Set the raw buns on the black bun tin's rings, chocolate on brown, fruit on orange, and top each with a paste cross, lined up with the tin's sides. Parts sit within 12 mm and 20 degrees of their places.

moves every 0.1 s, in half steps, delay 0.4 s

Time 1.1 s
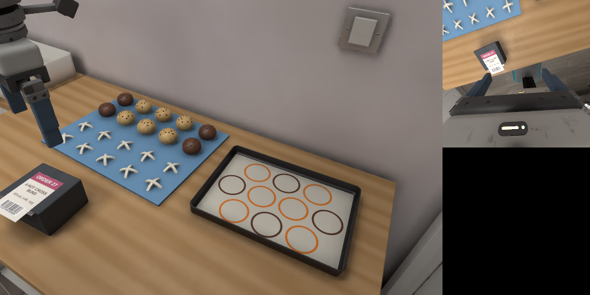C539 R433563339500600501574501433110e401465261

hold
B503500506
B510500520
R501500503 B519501541
B525501560
R499500502 B528501572
R498500499 B527502574
B521502564
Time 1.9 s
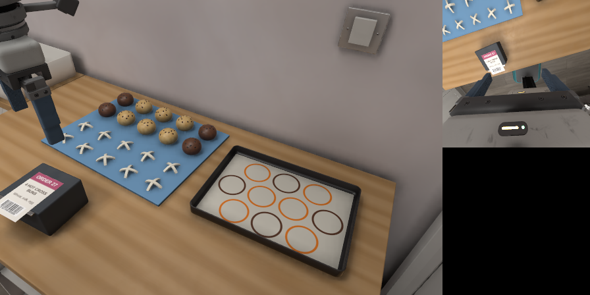C539 R433563341500600501575501434110e402465263

B512502545
hold
hold
R503500499
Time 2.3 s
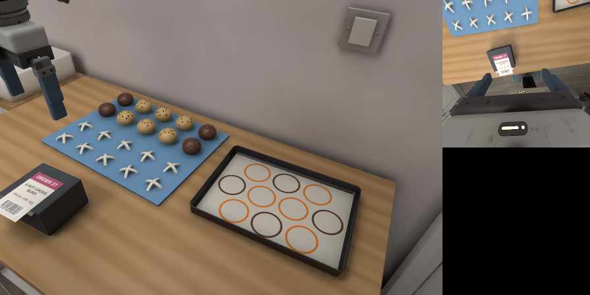C539 R425563355500600500584501445110e406465272

hold
hold
hold
hold
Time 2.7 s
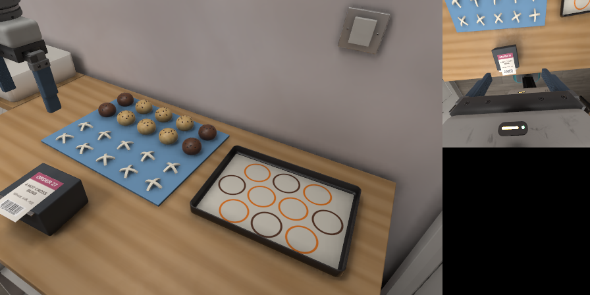C539 R422563358500600500586500449110e407465275

R517512514500500500460 B500500500
R536526532500500500460
R556542553500500500460
R568550563500500500466
R573554567
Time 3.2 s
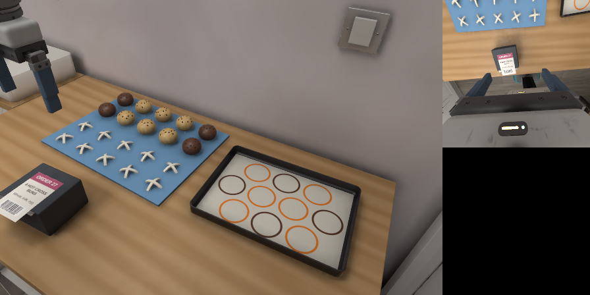C539 R422563357500600501586501449110e407465275

R573556567
R572558568
R572558568
R573558567
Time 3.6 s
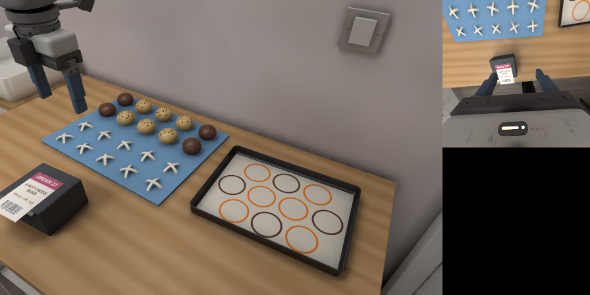C539 R432571367499600500586501449080e412467289

R571560566
R571560566
R571562566
R570566564
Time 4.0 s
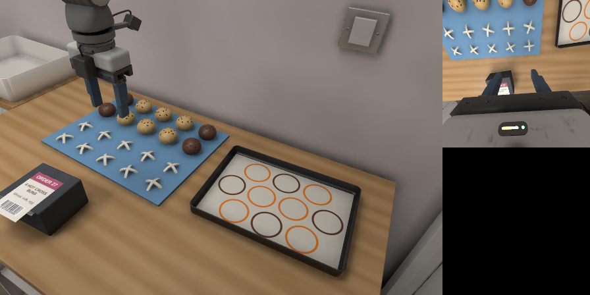C539 R447583381499600500586501449064e421475307

R567568562
R565572561
R561574556498500499500
R551572547
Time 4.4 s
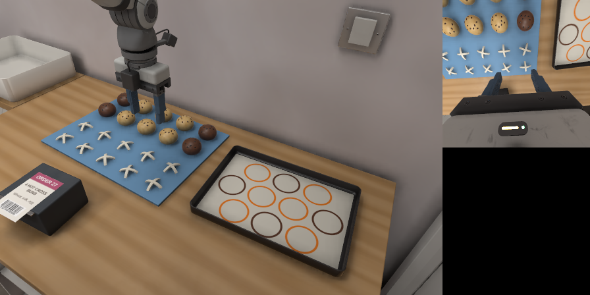C539 R462595395499600500586501449064e431487323

R535562534
R518536517
R505512506
hold
